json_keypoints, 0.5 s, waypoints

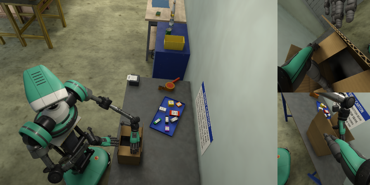R 353 26 1049, -7 -9 -99, 61 78 -11, 30, tips 55 104 75, 27 144 97, 5 153 102, -16 141 102, -40 123 85. L 524 162 969, 2 -1 -100, -38 92 -2, 96, tips 15 36 106, 21 -130 106, 3 -131 108, -13 -131 104, -31 -124 85. Base. Camera 819 -485 2457, -24 60 -76, 91 41 3
{"right": {"points": [361.3, 36.1, 1167.8, 338.0, 6.1, 1051.3, 368.4, 45.1, 1045.8], "thumb": [55.3, 103.8, 74.7], "index": [26.5, 143.8, 96.7], "middle": [5.0, 153.3, 102.1], "ring": [-15.8, 141.1, 102.3], "little": [-39.9, 122.7, 85.0]}, "left": {"points": [521.6, 163.3, 1088.9, 501.7, 215.6, 968.0, 545.9, 108.4, 970.0], "thumb": [14.7, 36.5, 106.1], "index": [21.0, -129.7, 106.5], "middle": [3.4, -130.6, 107.5], "ring": [-12.6, -131.3, 104.2], "little": [-30.5, -124.0, 84.8]}, "base": [0.0, 0.0, 0.000]}

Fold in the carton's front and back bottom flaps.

{"right": {"points": [378.3, 40.6, 1159.6, 354.8, 10.5, 1043.1, 385.5, 49.7, 1037.5], "thumb": [55.5, 104.2, 75.0], "index": [26.4, 143.8, 96.8], "middle": [3.6, 153.4, 102.0], "ring": [-19.3, 146.5, 94.9], "little": [-40.2, 122.5, 84.9]}, "left": {"points": [522.2, 159.9, 1082.5, 500.9, 214.5, 962.8, 544.1, 107.1, 962.1], "thumb": [15.5, 36.1, 106.7], "index": [21.3, -130.0, 107.3], "middle": [5.9, -128.1, 110.1], "ring": [-12.7, -131.1, 104.7], "little": [-30.8, -124.9, 83.5]}}
